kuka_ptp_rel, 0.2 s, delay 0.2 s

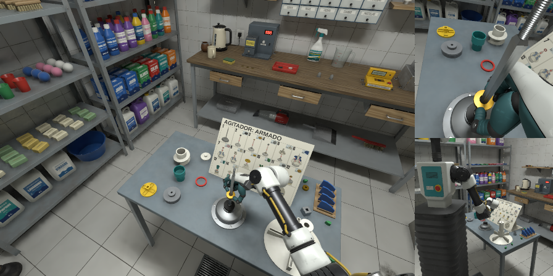R joints 6 21 92 50 -67 -11, 460 -250 134, -10 37 -92, 96 27 0, 18, tips 17 23 107, 17 68 108, 6 44 67, -10 42 59, -21 41 54. Torso joints 455. Base. Head -18 42. Camera 70 -30 845, 71 -23 -67, -31 -95 0

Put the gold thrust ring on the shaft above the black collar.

PTP_REL {A1 1.03, A2 -1.05, A3 -5.28, A4 0.84, A5 2.61, A6 -3.92}
GRIP(2.8)
SET_thumb({thumb_x -0.6, thumb_y 1.4, thumb_z -0.5})
SET_middle({middle_x 0.0, middle_y 0.7, middle_z -0.9})
SET_ring({ring_x 0.3, ring_y 0.6, ring_z -1.2})
